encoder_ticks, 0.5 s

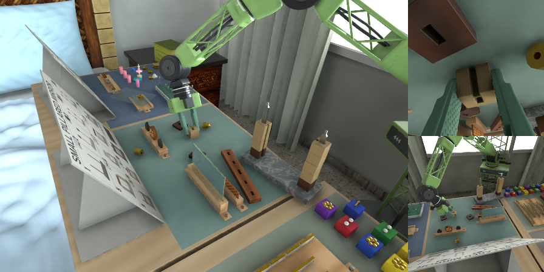R joints 13 57 77 23 70 -146, 940 -115 12, -26 44 -86, -86 -50 0, 34. Torso joints 573. Base. Camera 957 686 585, -6 -80 -59, -100 4 4
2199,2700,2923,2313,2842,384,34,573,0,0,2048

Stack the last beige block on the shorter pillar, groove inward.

2196,2647,2956,2314,2819,443,0,573,0,0,2048
